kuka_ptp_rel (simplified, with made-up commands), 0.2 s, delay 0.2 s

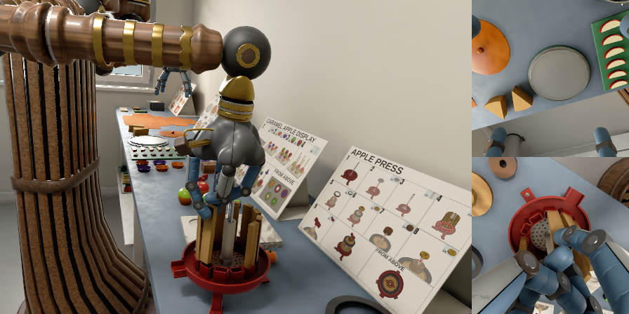R joints 92 82 -91 97 86 -94 -89, 498 -668 211, -8 8 -99, -7 99 8, 0, tips 0 34 120, 19 0 182, 0 19 182, 18 0 147. L joints -49 -66 103 138 83 -116 138, 217 600 287, 0 0 -100, 71 -71 0, 195, tips 0 110 179, 110 0 179, 0 -110 179, -110 0 179. Torso joints 447. Base. Camera 495 -1229 479, 5 96 -28, 100 -2 9

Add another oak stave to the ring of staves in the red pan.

R: PTP_REL {A1 0.16, A2 -0.22, A3 0.16, A4 -0.01, A5 0.07, A6 0.22, A7 -0.07}
L: PTP_REL {A1 -0.09, A2 -0.02, A3 -0.01, A4 -0.02, A5 -0.01, A6 -0.01, A7 0.08}
